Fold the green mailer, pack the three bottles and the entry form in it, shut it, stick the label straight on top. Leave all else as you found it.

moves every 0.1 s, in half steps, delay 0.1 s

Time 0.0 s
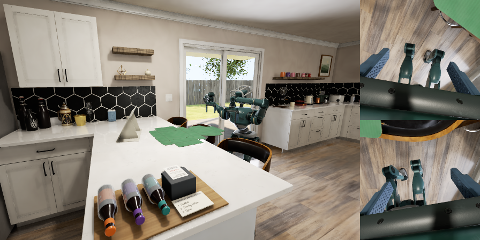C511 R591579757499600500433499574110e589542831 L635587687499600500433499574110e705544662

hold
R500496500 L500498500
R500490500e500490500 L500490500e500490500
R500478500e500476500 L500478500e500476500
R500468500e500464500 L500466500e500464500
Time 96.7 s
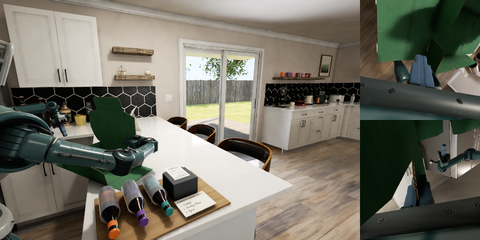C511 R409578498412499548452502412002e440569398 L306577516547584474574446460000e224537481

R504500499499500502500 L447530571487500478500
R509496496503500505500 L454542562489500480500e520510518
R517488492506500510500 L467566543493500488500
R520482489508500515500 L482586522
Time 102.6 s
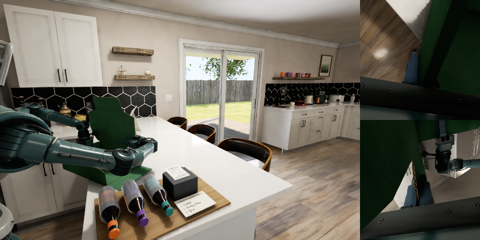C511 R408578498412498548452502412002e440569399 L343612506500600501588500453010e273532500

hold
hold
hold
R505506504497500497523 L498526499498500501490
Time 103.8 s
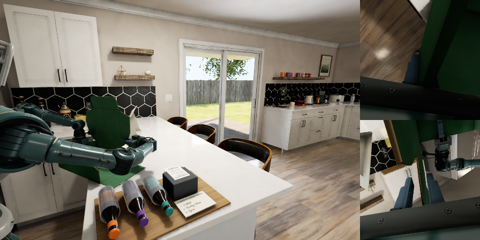C511 R406578499412500548452502412025e440568399 L331612512500600501588500453009e263533499

R488502507 L432500537e447498488
L456500525e467498491
Le488502497
L500502500
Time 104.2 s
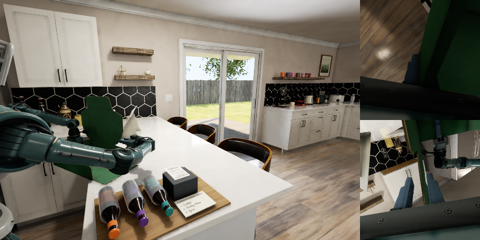C511 R404579500412500548452502412025e439568400 L320612519500600501588500453009e252532497

hold
R498500499
hold
R507506506492504492500
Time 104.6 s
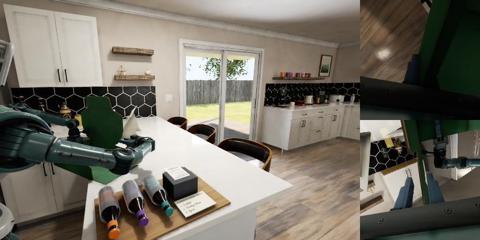C511 R404579500412500548452502412025e439568400 L320612519500600501588500453009e252533497

R520518516475510477500
R531524523465514463474
R537528525460516458500
R535530522460516458500
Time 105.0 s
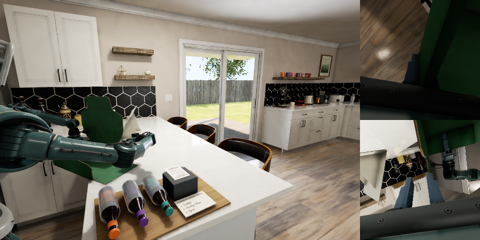C511 R409582504418526552446496416020e442562400 L320612519500600501588500453009e252533497

R535532522460516458500
R526548520465514463500
R510572515473512472500
R495572488484510481500
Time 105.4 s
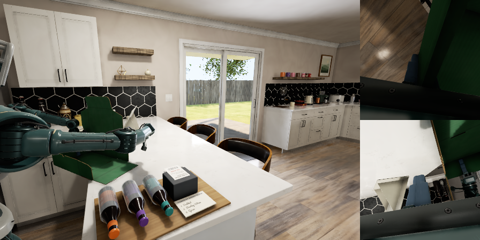C511 R414591508436560548435491424000e442550406 L320612519500600501588500453009e252533497

R482538452497510487500
R470508421507512491500
R446496417510514494500
R424496429510514494500e528466429
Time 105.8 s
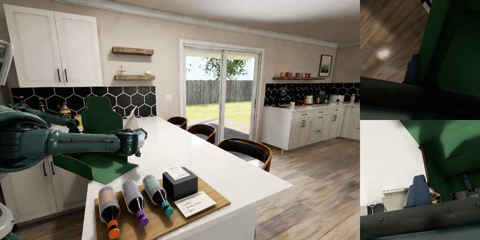C511 R410598497446566552428497430000e447549397 L320612519500600501588500453009e252533497

R413496453509512496500e512460472
R411496476509512498500e503452503
R417498494509510498500e494454529
R423500508507508498500e489484540 Le502502501
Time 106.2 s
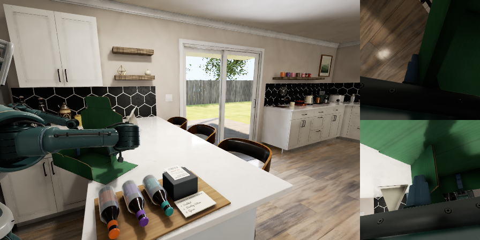C511 R393598489454564562422504438000e450541389 L320612518500600501588500453009e252532497

R430500520507508498500e485528537 Le504500501
R433502533509510498500e482570536
R436500559511514499500e470584550
R445502586513516497500e454578568
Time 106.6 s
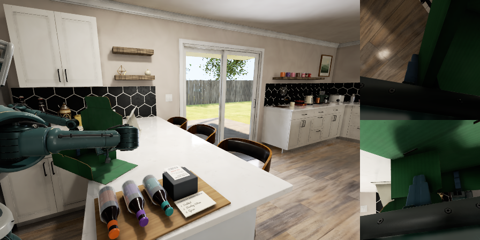C511 R379598494460561569418509444000e447545397 L320612518500600501588500453009e252533497

R468500607513514497500e448546577
R490492590509510498500e461512560
R501454519502502501500e499474512
R503422445495498503500e532448467
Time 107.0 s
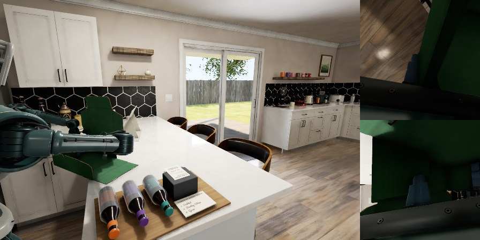C511 R372597512467556576413513452000e438555411 L320612519500600501588500453009e252533497

R504416404487498509500
R500436394476502518500
R500468396466508532500
R499494400457512542500
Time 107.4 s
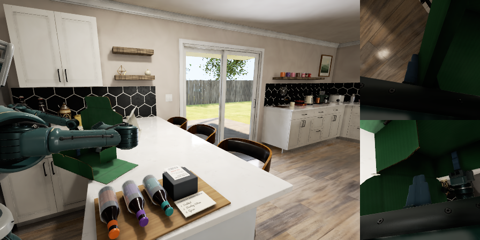C511 R372581492461561569413500451000e445544401 L320612519501600501588500453009e252533497

R500506402452514547500e522492436
R499506404452516547500e521492431
R498506404454516547500
R498506404454516547500
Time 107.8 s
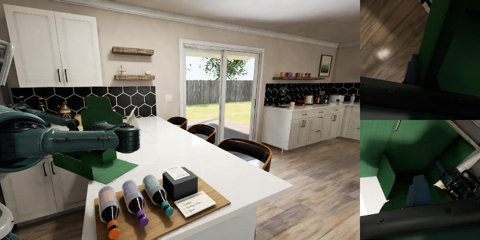C511 R373582472447566553415458468000e451542388 L320612519501600501588500453009e252533497

R497504406452516547500
R497502406452516547500
R497502406452516547500
R499504406454516547500
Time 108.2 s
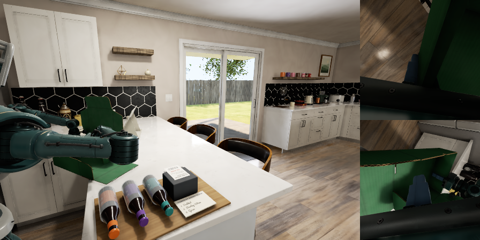C511 R372583452431561538433426497000e453544371 L320612519501600501588500453009e252533497

R498516408454516545500
R497538422460514541500
R497578458474508526500
R509598498
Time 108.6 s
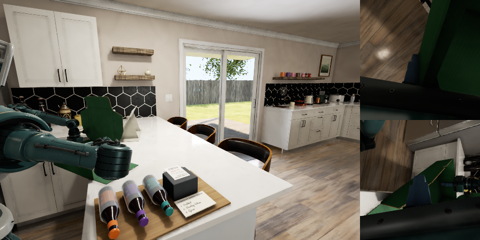C511 R372589435418549529459413527000e452546354 L320612518500600501588500453009e252533497

R541566540496498499500
R566522570495498495500e506508554
R561500596495496488500e507502581
R533498607492494485500e502504606
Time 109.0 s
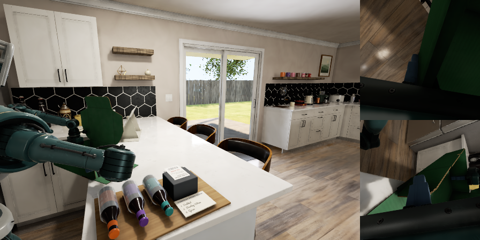C511 R381600445417550527458414530000e452552360 L320612518500600501588500453009e252533497

R496498611490494483500e495498625
R467498605491494481500 Le502496501
R440500591491494481500
R418500573492496483500
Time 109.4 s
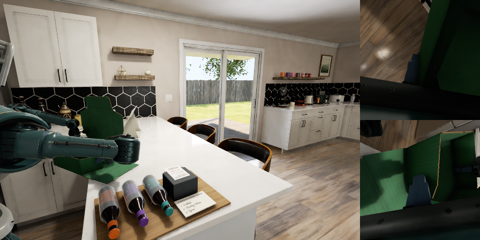C511 R378599467423561518446423533000e450551385 L320612519500600500589500454009e252533497

R399502543495498488500
R391500511
R390500476
R416486464500500500500
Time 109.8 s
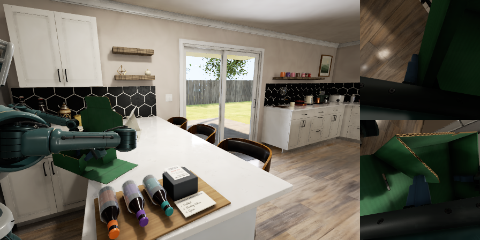C511 R357599474428567515440428535000e443548405 L320612519500600501588500453009e252533497

R486448490
R558416522501500498500
R599412525500502492500
R615428511500506484500
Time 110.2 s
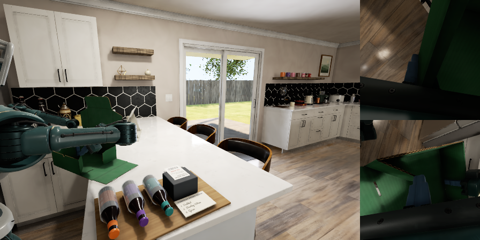C511 R358588473429568516439429535000e443543406 L320612519500600501588500453009e252533497

R627452490501510475500
R637468476503512468500
R642478467502512463500
R624482470501512467500
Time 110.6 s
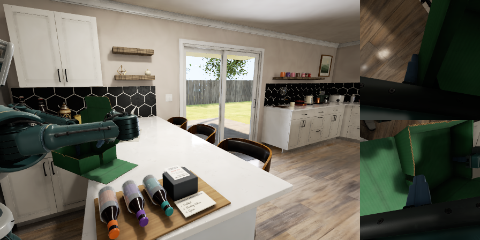C511 R385578471445580522429441539000e449533393 L320612518500600501588500453009e252533497

R573490483500508479500
hold
R502504501
hold
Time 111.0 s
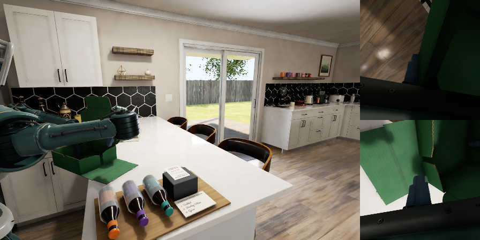C511 R398576468456587525424450542000e451529384 L320612518500600501588500453009e252533497

R510504492501500502500
R539508471506500510500
R567514452510500517500
R580516443511500520500
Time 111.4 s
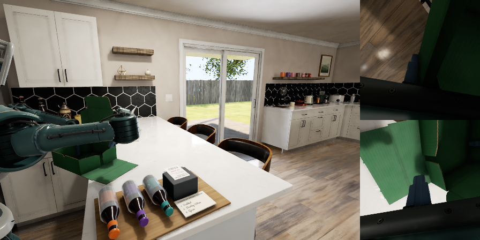C511 R403577464453584527427446541000e452531380 L320612519500600501588500453009e252533497

R580518443511500520500 L500500500498500499500
R578524445511500520500 L500500500497500497500
R570538451510502517500 L500500500494500492500
R549566466506502510500 L500500500490500485500
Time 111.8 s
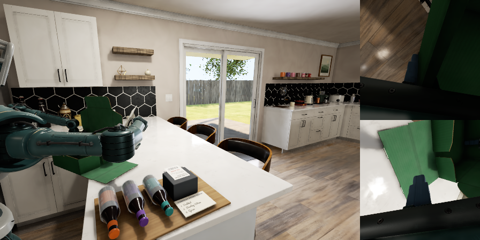C511 R420581453441573533436432536000e453537360 L320612519502600500588499453009e252533497

R526592482503500505500 L498500501489500480500
R513604491e501520511 L498500501489500480500
R501598498e502518521 L499498502490500483500
R473574515
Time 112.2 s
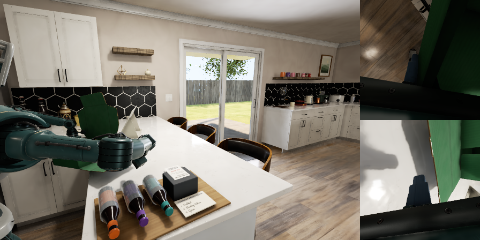C511 R425600449438570535439429535000e453542356 L319612519514599492587484453009e246535495

R443546532
R426520542
R428494542500500500523 L501500498501500502500
R445462533 L501498498508500510500
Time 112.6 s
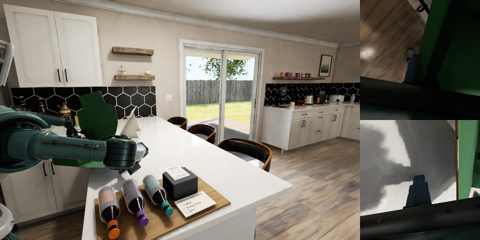C511 R413609456438570535439429535000e453545364 L320612519516598491587482453009e245536494

R463440523500500500537 L502498499512500518500
R465434521 L504498499511500520500e534484512
R460438524500500500534 L502500499508500515500
R455444527 L500500500506500510500
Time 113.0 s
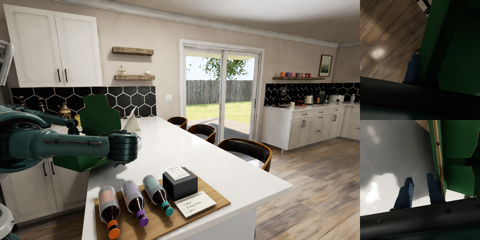C511 R405597461438571535439429535030e453542369 L320611518504600498588495453009e250534496

R451452528500500500530 L498500499504500507500
R446460531
R442470536500500500525e496480551
R438484537e493484554
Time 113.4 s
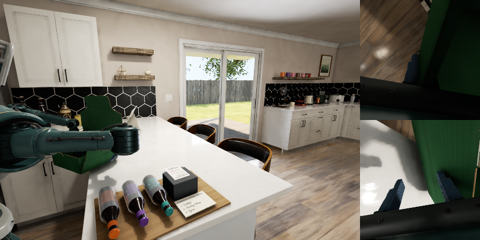C511 R394588467439571534438430535067e453539376 L320611518502600499588498453009e252533497

R435496538502500501521e490490558
R435508538e487498561
R435516538500500500515e481500567
R431530539e478506571
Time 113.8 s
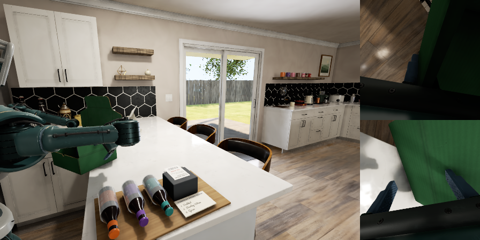C511 R380588475439571535438430535096e451536388 L320611519501600500588499453009e252533497

R435532538497500495496e470498577
R456528525487500480500e464464577
R478520513479500465491
R490520506475500456500
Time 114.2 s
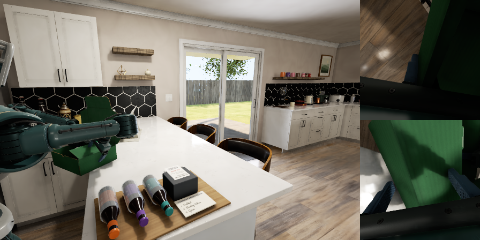C511 R369593481445578530432437538102e445534403 L320612519500600501588500453009e252533497

R497522503473500453489
R501522502473500453500
R504522501473500453494
R504522499473500453500
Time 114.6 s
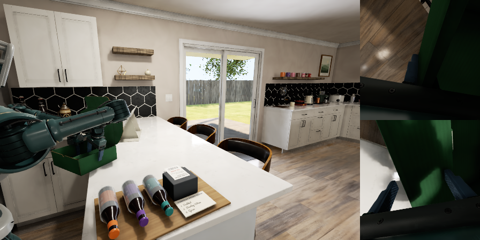C511 R368597481474595515417470547084e433522418 L320612519501600501588500453009e252533497

R505524497476500458488
R507530496483500472500
R510538492490500485484
R513536491
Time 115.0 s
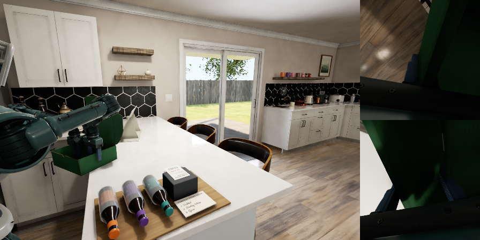C511 R369602481498600501413498549066e419518429 L320612519501600501588500453009e252533497

R511528491499500498484
R510520492
R510516492500500500484 L500500500498500501500
R510516494
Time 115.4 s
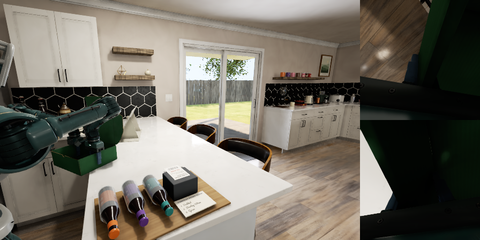C511 R371607480500600500413500549042e419521430 L320612518501600501588500453009e252533497

R510512494498500499462 L498500499
R510504494
R512500493
R515498492
